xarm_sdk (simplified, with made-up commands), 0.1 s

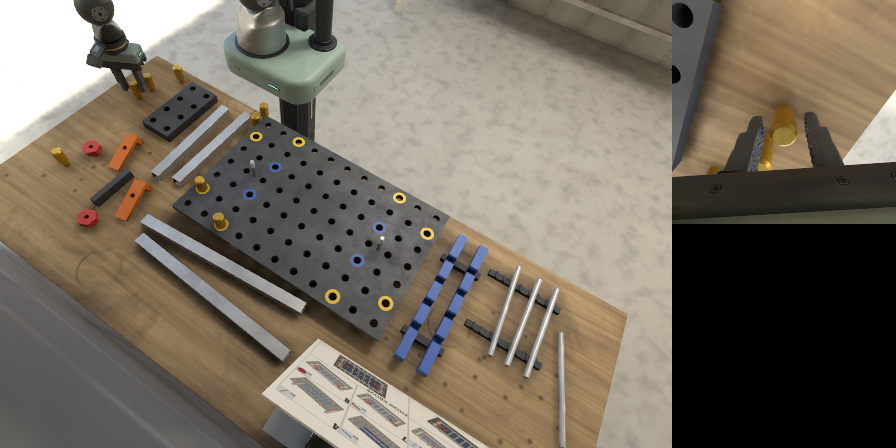R 401 -159 45, 0 0 -100, 49 -87 0, 38. Base. Camera 837 715 807, -44 -21 -87, -54 84 7
arm.set_servo_cartesian([401.1, -158.8, 44.7, -179.9, -0.1, 29.7])
arm.set_gripper_position(292)
base.move(0.0, 0.0, 0.0)

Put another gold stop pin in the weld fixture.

arm.set_servo_cartesian([401.0, -158.8, 36.7, -180.0, -0.1, 29.6])
